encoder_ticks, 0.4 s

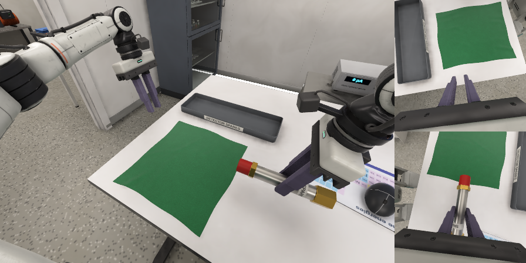R joints 107 39 -101 111 -74 71 -13, 420 -80 88, 3 25 -97, 99 -13 -1, 30. L joints 92 41 -81 46 101 -100 -94, 580 350 94, -6 -29 -96, -98 20 0, 24. Torso joints 281. Base. Camera 149 29 437, 70 26 -67, 34 -94 0
3268,2489,904,3309,1208,2860,1903,30,3099,2512,1122,2569,3202,909,979,24,281,0,0,2048

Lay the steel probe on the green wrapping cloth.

3249,2276,911,3120,1214,2841,1946,0,3100,2512,1122,2569,3202,908,979,24,281,0,0,2048
